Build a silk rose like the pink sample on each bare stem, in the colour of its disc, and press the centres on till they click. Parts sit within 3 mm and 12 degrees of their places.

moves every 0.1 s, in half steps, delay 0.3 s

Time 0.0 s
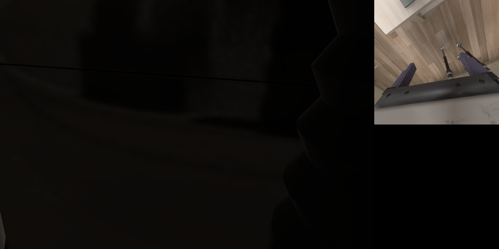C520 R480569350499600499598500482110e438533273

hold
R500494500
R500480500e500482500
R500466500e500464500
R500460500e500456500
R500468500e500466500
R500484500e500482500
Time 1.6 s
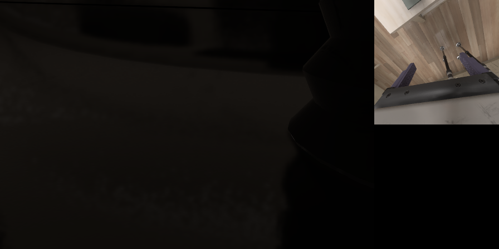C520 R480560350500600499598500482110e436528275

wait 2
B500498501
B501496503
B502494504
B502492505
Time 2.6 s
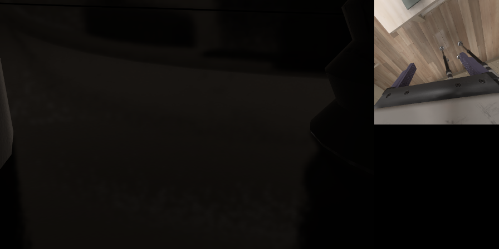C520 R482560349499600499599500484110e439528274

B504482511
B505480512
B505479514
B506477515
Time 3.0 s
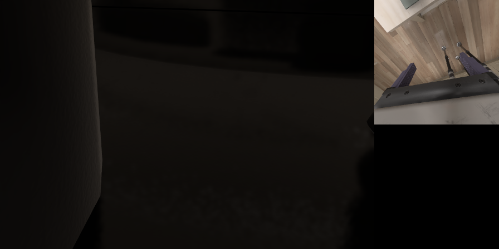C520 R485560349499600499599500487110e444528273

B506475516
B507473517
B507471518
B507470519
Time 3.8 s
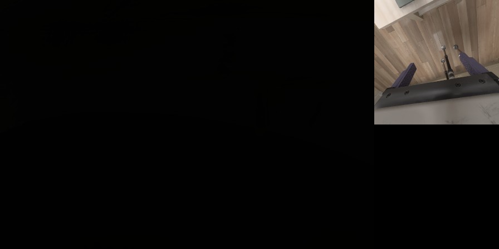C520 R497560348500600499600500497110e463528268

B509463523
B509462525
B510461525
B511460526
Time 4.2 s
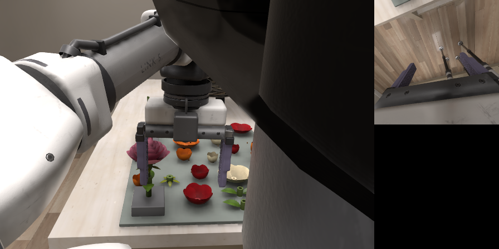C520 R504560348500600499600500503110e477528266

B511459526
B511457527
B511456527
B511456528
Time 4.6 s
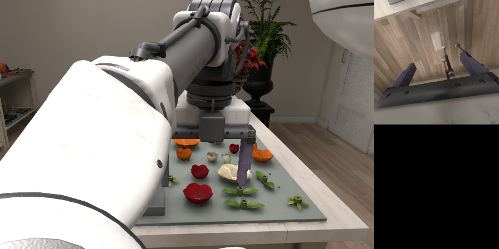C520 R512560349500600499599500511110e491528265

B511456528
B511455528
B512454529
B512454529
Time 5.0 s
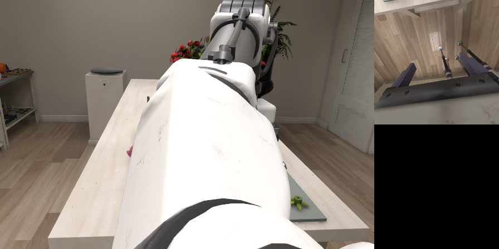C520 R521560350500600499598500519110e508528265

B512454529
B512454529
B512453530
B512453530
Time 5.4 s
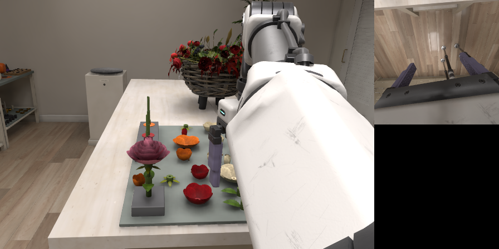C520 R532560353500600499596500529110e525528266

B512453530
B512454529
B512454529
B512454529
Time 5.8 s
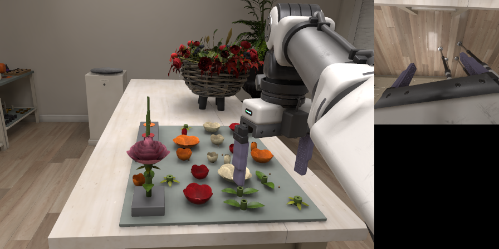C520 R542560356500600499593500537110e542528269

B512454529
B512455529
B511455528
B511456528
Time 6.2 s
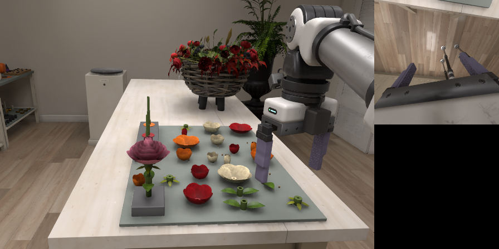C520 R550560360500600499590500544110e559528274

B511457527
B511458527
B511458526
B510459526
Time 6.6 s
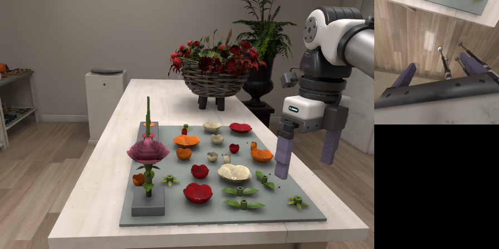C520 R558560364500600499586500552110e574528280

B510460525
B510462524
B510463523
B509464523
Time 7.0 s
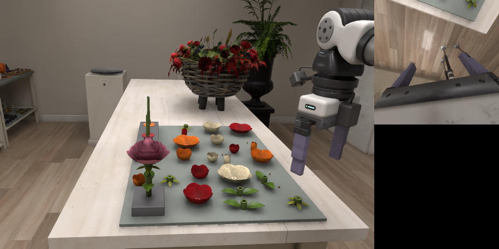C520 R565560369500600499581500558110e588528286

B508465522
B508467521
B508469520
B508470519
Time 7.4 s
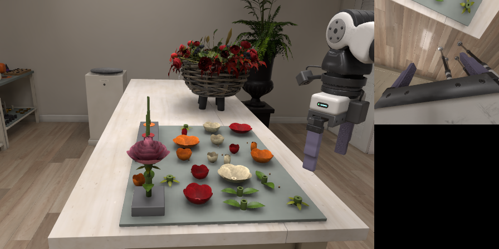C520 R572560375500600499577500564110e600528293

B507471518
B506473517
B506475516
B506477515
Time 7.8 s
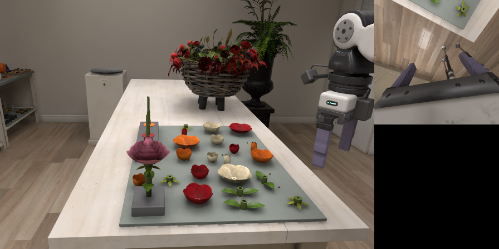C520 R576560378500600499573500568110e609528299

B505478514
B505480512
B504482511
B504484510
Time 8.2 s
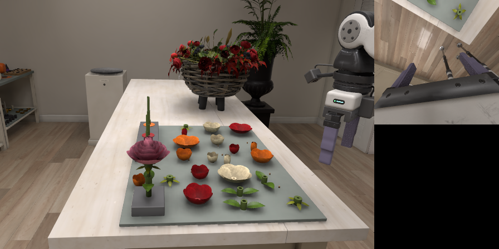C520 R580560382500600499570500571110e616528304

B503486509
B503488508
B503490507
B502492505
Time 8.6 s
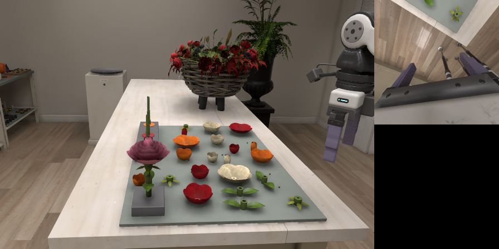C520 R582560384500600499568500573110e621528308

B501494504
B501496502
hold
B500499501
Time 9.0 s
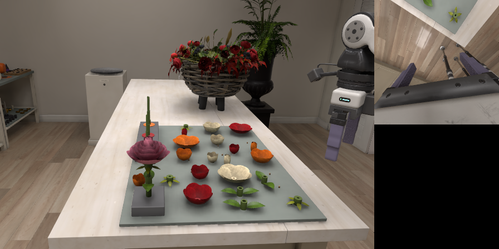C520 R583560386500600499567501575110e624528309

B501497502
B502495503
B502493504
B503491506
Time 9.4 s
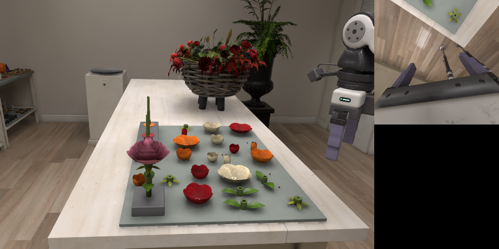C520 R584560386500600499566500575110e624528310

B504489507
B504487509
B505485510
B506483512
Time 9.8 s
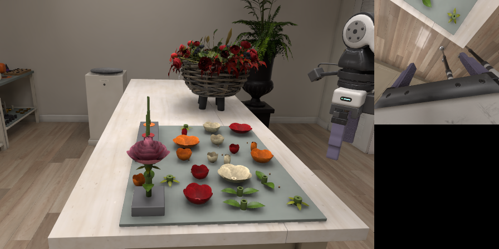C520 R584560387500600499565500576110e626528312

B507481513
B507479514
B508477515
B509476517
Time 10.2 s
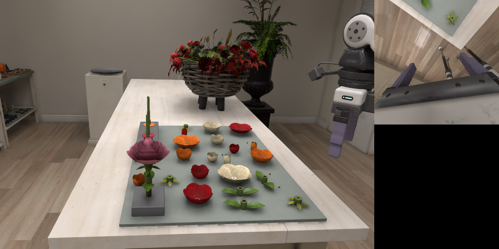C520 R586560390500600499563500578110e631528317

B510474518
B510472519
B511470520
B511468522
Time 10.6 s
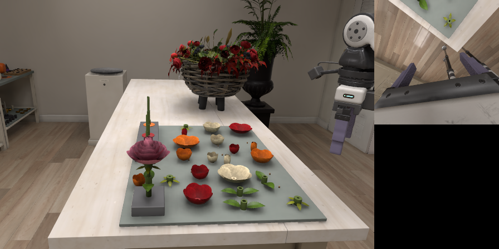C520 R588560396500600499558500581110e636528323

B512467523
B512465523
B513464524
B514463525
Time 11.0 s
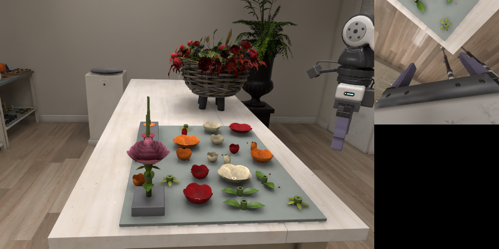C520 R590560401500600499553500585110e643528332

B515461526
B515460527
B515459528
B515458529
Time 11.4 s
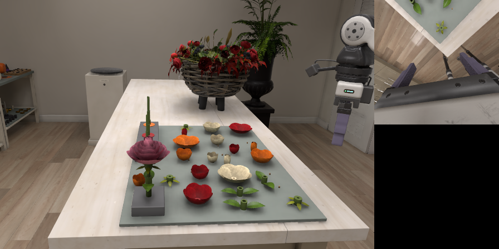C520 R593560409501600499546500589110e650528344

B515457529
B516457529
B516456530
B517455531
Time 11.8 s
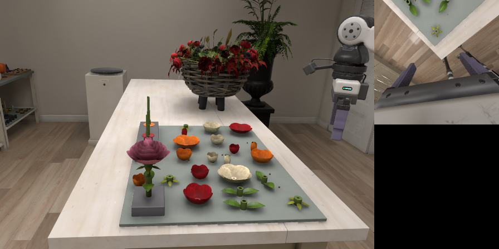C520 R595560416501600499539500592110e658528357

B517455531
B517455531
B517454531
B517453532
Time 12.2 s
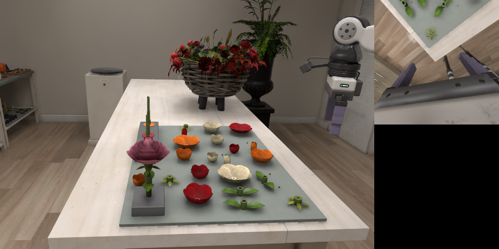C520 R596560425501600499530500595110e664528372

B517453532
B517454531
B517454531
B517454531
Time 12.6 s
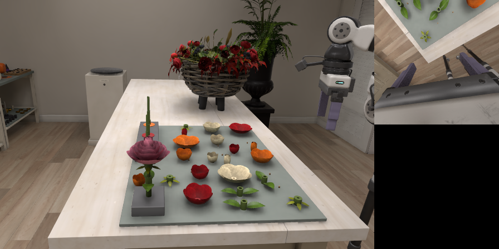C520 R597560435501600499521500598110e670528388

B517454532
B517454531
B517455531
B517455530
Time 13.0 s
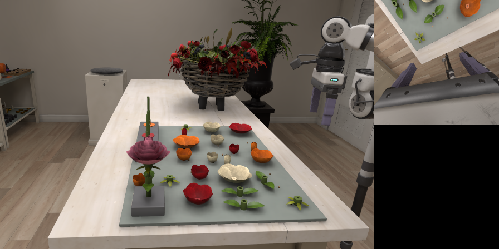C520 R596560445501600499511500599110e673528405

B516456530
B516457529
B516458529
B515459528
